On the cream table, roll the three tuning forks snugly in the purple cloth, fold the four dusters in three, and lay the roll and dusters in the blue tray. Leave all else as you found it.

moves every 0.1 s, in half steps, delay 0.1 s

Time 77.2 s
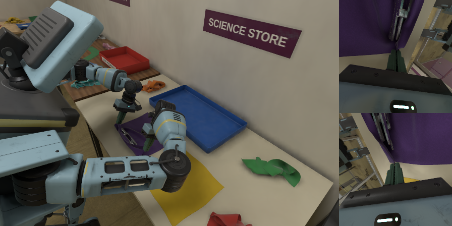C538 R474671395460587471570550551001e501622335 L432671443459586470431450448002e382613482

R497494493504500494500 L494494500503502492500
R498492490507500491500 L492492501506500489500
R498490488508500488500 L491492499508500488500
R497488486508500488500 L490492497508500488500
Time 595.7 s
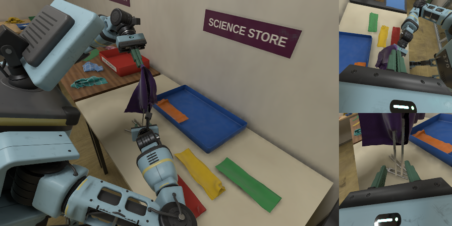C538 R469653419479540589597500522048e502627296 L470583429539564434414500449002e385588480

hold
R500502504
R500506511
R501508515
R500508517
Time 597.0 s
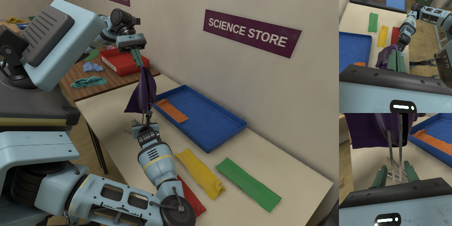C538 R470656425480541589598500522045e502630303 L470583429539564434414500449002e385588480

hold
hold
hold
R500500500500500500491
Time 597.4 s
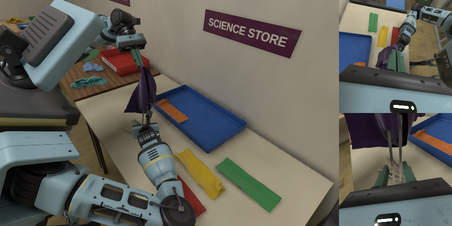C538 R470656425480541589598500522036e502630303 L470583429539564434414500449002e385588480

hold
hold
hold
R500500500500500500492
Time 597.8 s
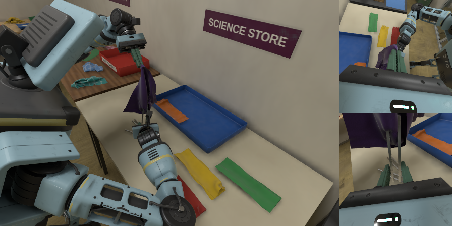C538 R470656425480541589598500522027e502630303 L470583429539564434414500449002e385588480

hold
hold
hold
R500500500500500500491
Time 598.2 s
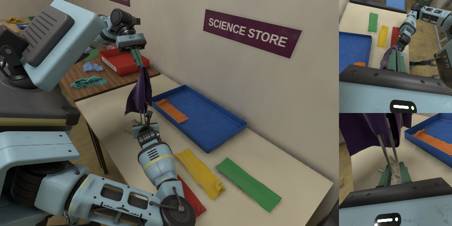C538 R470656425480541589598500522022e502630303 L470583429539564434414500449002e385588480

hold
hold
hold
hold
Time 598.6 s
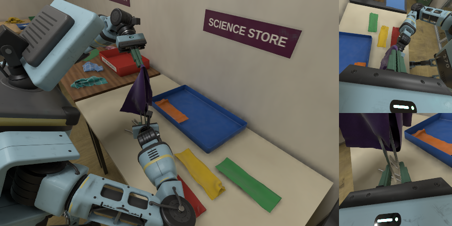C538 R470656425480541589598500522022e502630303 L470583429539564434414500449002e385588480

hold
hold
hold
hold
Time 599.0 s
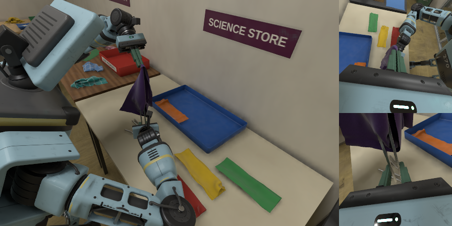C538 R470656425480541589598500522022e502630303 L470583429539564434414500449002e385588480

hold
hold
hold
hold
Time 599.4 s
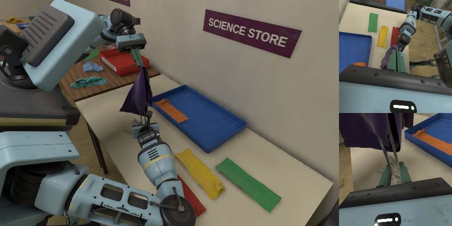C538 R470656425480541589598500522022e502630303 L470583429539564434414500449002e385588480

hold
hold
hold
L499498503
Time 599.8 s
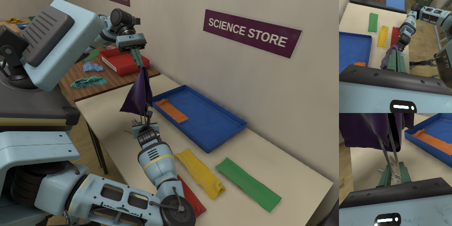C538 R470656425480541589598500522022e502630303 L470583429539564434414500449002e385588480

L498498505
L497496508
L497496510
L497494510
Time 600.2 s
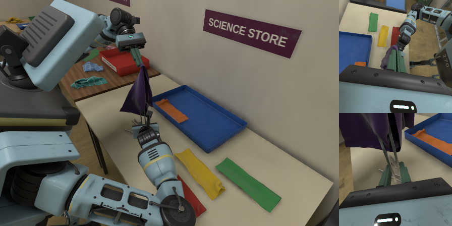C538 R470656425480541589598500522022e502630303 L469582431539564434414500449002e384588480

L495494510
L495494510
L497494510
L497494510
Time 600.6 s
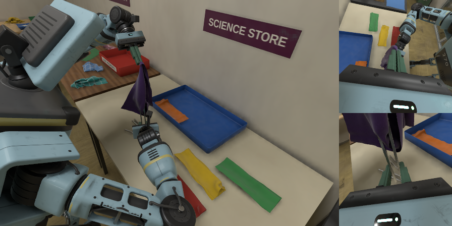C538 R470656425480541589598500522022e502630303 L468581433539564434414500449002e384588480

L497494510
L497494510
L497492508
L497492508
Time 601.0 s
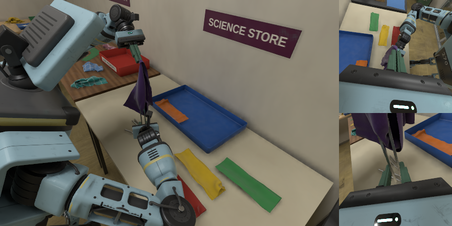C538 R470656425480541589598500522022e502630303 L468580435539564434414500449002e383587480

L497492508
L497492508
L497490508
L498490507
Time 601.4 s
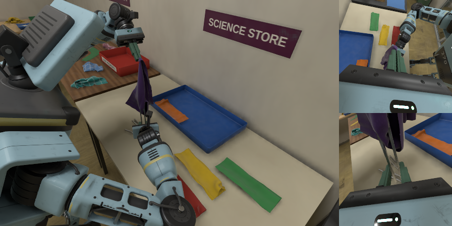C538 R470656425480541589598500522022e502630303 L467578437539564434414500449002e383587481

L500490504
L499490503
L497488503
R499502498 L498488505
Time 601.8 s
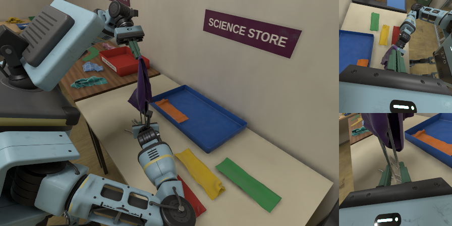C538 R470656425480540589598500522022e502630303 L467577438539564434414500449002e383586480

L500486504e497486499
L500486504
L498484505
L498484505
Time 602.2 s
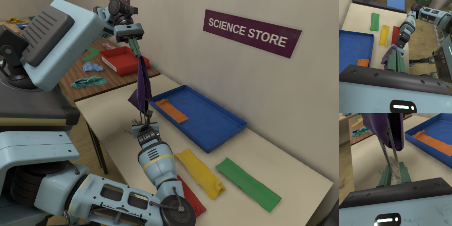C538 R470655425480540589598500522022e502630302 L467575438539565434414500449002e383583480

L499484503
L499486503
L500486504
L500484504
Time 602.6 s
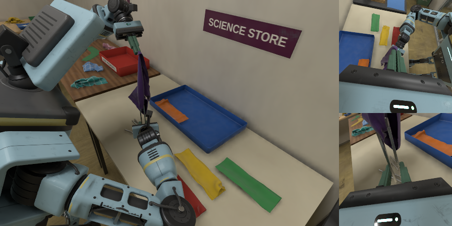C538 R470655425480540589598500522022e502630302 L466572439539565434414500449002e383582479

L499484503
L499482503
L497482503
R500500500500500500500 L500500500500500500500
